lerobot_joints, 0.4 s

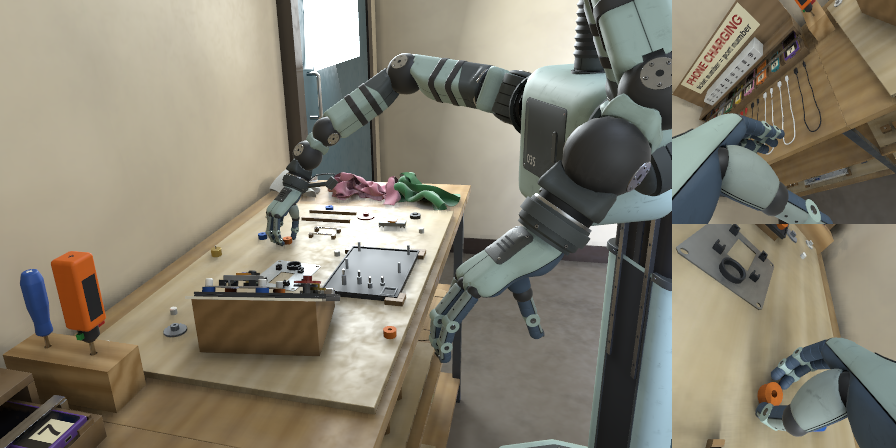R joints 110 54 31 75 12 -25 -87, 561 -391 25, -2 -1 -100, 82 58 -3, 26, tips 13 21 104, 20 59 105, 5 59 106, -8 34 55. L joints 155 4 -64 130 -52 -6 -38, 369 410 214, -1 -1 -100, -100 -1 1, 81, tips 13 10 103, 18 -89 104, 3 -89 105, -11 -90 102. Torso joints 684. Base. Camera 557 897 527, -8 -93 -35, -99 11 -6
{"right_j1.pos": 110.3, "right_j2.pos": 54.4, "right_j3.pos": 30.9, "right_j4.pos": 74.8, "right_j5.pos": 12.4, "right_j6.pos": -25.0, "right_j7.pos": -87.4, "right_grip.pos": 32, "right_thumb_x.pos": 12.9, "right_thumb_y.pos": 20.7, "right_thumb_z.pos": 104.3, "right_index_x.pos": 19.6, "right_index_y.pos": 58.5, "right_index_z.pos": 105.4, "right_middle_x.pos": 5.1, "right_middle_y.pos": 59.0, "right_middle_z.pos": 105.9, "right_ring_x.pos": -8.4, "right_ring_y.pos": 33.5, "right_ring_z.pos": 55.3, "left_j1.pos": 155.5, "left_j2.pos": 3.7, "left_j3.pos": -64.5, "left_j4.pos": 129.9, "left_j5.pos": -51.8, "left_j6.pos": -6.5, "left_j7.pos": -38.2, "left_grip.pos": 100, "left_thumb_x.pos": 12.6, "left_thumb_y.pos": 10.3, "left_thumb_z.pos": 103.3, "left_index_x.pos": 17.7, "left_index_y.pos": -89.0, "left_index_z.pos": 104.3, "left_middle_x.pos": 3.4, "left_middle_y.pos": -89.5, "left_middle_z.pos": 105.3, "left_ring_x.pos": -10.6, "left_ring_y.pos": -90.1, "left_ring_z.pos": 102.1, "t1.pos": 684.1, "forward.pos": 0.0, "left.pos": 0.0, "turn_left.pos": 0.0}

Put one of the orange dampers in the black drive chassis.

{"right_j1.pos": 110.2, "right_j2.pos": 54.3, "right_j3.pos": 30.8, "right_j4.pos": 74.8, "right_j5.pos": 12.6, "right_j6.pos": -25.0, "right_j7.pos": -87.4, "right_grip.pos": 15, "right_thumb_x.pos": 13.0, "right_thumb_y.pos": 26.5, "right_thumb_z.pos": 104.4, "right_index_x.pos": 19.7, "right_index_y.pos": 49.6, "right_index_z.pos": 105.6, "right_middle_x.pos": 5.1, "right_middle_y.pos": 50.3, "right_middle_z.pos": 105.4, "right_ring_x.pos": -8.6, "right_ring_y.pos": 34.2, "right_ring_z.pos": 55.6, "left_j1.pos": 155.5, "left_j2.pos": 3.6, "left_j3.pos": -64.5, "left_j4.pos": 130.0, "left_j5.pos": -51.8, "left_j6.pos": -6.5, "left_j7.pos": -38.2, "left_grip.pos": 100, "left_thumb_x.pos": 12.6, "left_thumb_y.pos": 10.3, "left_thumb_z.pos": 103.3, "left_index_x.pos": 17.7, "left_index_y.pos": -89.0, "left_index_z.pos": 104.3, "left_middle_x.pos": 3.4, "left_middle_y.pos": -89.5, "left_middle_z.pos": 105.3, "left_ring_x.pos": -10.6, "left_ring_y.pos": -90.1, "left_ring_z.pos": 102.1, "t1.pos": 684.1, "forward.pos": 0.0, "left.pos": 0.0, "turn_left.pos": 0.0}
